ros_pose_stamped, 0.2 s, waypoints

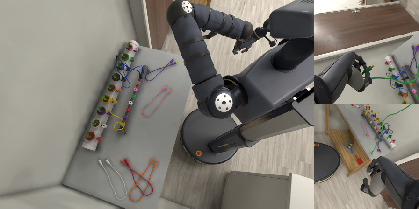R 308 -280 139, 0 0 -100, 34 94 0, 12, tips 18 28 107, 18 66 108, 6 44 74, -10 41 66, -21 39 60. L 427 13 391, 39 76 -52, -89 46 0, 1, tips 19 -34 107, 19 -56 106, 7 -45 63, -10 -43 56, -22 -42 51. Base. Camera -9 483 1106, 30 -13 -94, -54 -84 -5
right_pose: {position: {x: 0.3083, y: -0.2800, z: 0.1393}, orientation: {x: 0.175, y: 0.985, z: -0.001, w: 0.001}}
right_gripper: {position: 0.0116}
right_thumb: {thumb_x: 0.0178, thumb_y: 0.0281, thumb_z: 0.1067}
right_index: {index_x: 0.0179, index_y: 0.0655, index_z: 0.1082}
right_middle: {middle_x: 0.0059, middle_y: 0.0438, middle_z: 0.0743}
right_ring: {ring_x: -0.0098, ring_y: 0.0407, ring_z: 0.0660}
right_little: {little_x: -0.0214, little_y: 0.0387, little_z: 0.0596}
left_pose: {position: {x: 0.4272, y: 0.0132, z: 0.3913}, orientation: {x: -0.454, y: 0.744, z: 0.255, w: 0.420}}
left_gripper: {position: 0.0012}
left_thumb: {thumb_x: 0.0192, thumb_y: -0.0342, thumb_z: 0.1068}
left_index: {index_x: 0.0195, index_y: -0.0560, index_z: 0.1060}
left_middle: {middle_x: 0.0066, middle_y: -0.0448, middle_z: 0.0627}
left_ring: {ring_x: -0.0100, ring_y: -0.0435, ring_z: 0.0555}
left_little: {little_x: -0.0220, little_y: -0.0422, little_z: 0.0505}
base: {forward: 0.0000, left: 0.0000, turn_left: 0.000}

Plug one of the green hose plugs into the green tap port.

right_pose: {position: {x: 0.3082, y: -0.2794, z: 0.1394}, orientation: {x: 0.175, y: 0.985, z: -0.001, w: 0.002}}
right_gripper: {position: 0.0114}
right_thumb: {thumb_x: 0.0178, thumb_y: 0.0279, thumb_z: 0.1067}
right_index: {index_x: 0.0179, index_y: 0.0656, index_z: 0.1081}
right_middle: {middle_x: 0.0058, middle_y: 0.0438, middle_z: 0.0745}
right_ring: {ring_x: -0.0099, ring_y: 0.0408, ring_z: 0.0655}
right_little: {little_x: -0.0212, little_y: 0.0387, little_z: 0.0596}
left_pose: {position: {x: 0.4302, y: 0.0426, z: 0.3473}, orientation: {x: -0.456, y: 0.737, z: 0.262, w: 0.424}}
left_gripper: {position: 0.0000}
left_thumb: {thumb_x: 0.0210, thumb_y: -0.0502, thumb_z: 0.0985}
left_index: {index_x: 0.0219, index_y: -0.0400, index_z: 0.0957}
left_middle: {middle_x: 0.0066, middle_y: -0.0449, middle_z: 0.0627}
left_ring: {ring_x: -0.0103, ring_y: -0.0429, ring_z: 0.0558}
left_little: {little_x: -0.0216, little_y: -0.0422, little_z: 0.0505}
